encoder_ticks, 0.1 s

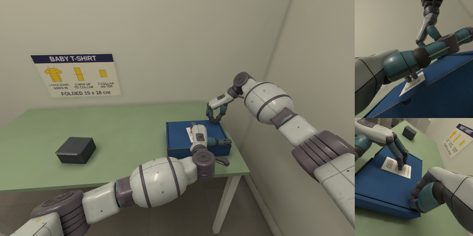R joints 94 30 -45 49 88 -85 -70, 913 -280 875, 0 0 -100, 19 98 0, 0, tips 20 51 152, 30 63 154, 5 62 153. L joints 79 13 -78 95 150 76 -97, 819 -156 855, 72 1 -69, -69 3 -72, 34, tips 156 -24 52, 30 -78 154, 5 -80 155. Torso joints 413. Base. Head -5 35. Camera 229 -7 1383, 82 -7 -57, -9 -100 0
3121,2392,1533,2609,3048,1078,1248,0,20,51,152,30,63,154,5,62,153,2951,2198,1160,3125,3750,2914,940,34,156,-24,52,30,-78,154,5,-80,155,413,0,0,2048,1991,2445

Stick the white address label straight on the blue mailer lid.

3119,2387,1532,2597,3048,1081,1240,0,23,63,148,29,55,151,6,60,152,2956,2195,1168,3095,3760,2889,945,34,155,-24,52,30,-78,154,5,-78,155,412,0,0,2048,1990,2445
